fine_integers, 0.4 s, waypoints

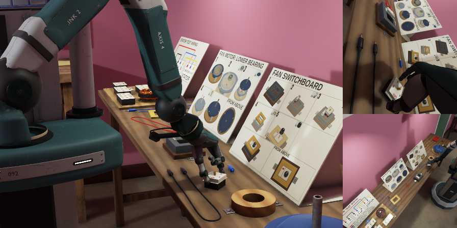R 9 488 35, 29 16 -94, -50 87 0, 41, tips 15 8 124, 15 86 125, 7 43 74. Base. Camera 1040 -117 509, -88 41 -25, 43 90 -3
942,48770,3530,-7285,27189,1221,4138,1468,809,12405,1511,8564,12531,658,4331,7419,0,0,0

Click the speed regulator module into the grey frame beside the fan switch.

935,48770,3540,-7277,27184,1215,2978,1473,1526,12408,1513,7699,12532,584,4327,7346,8,0,-5
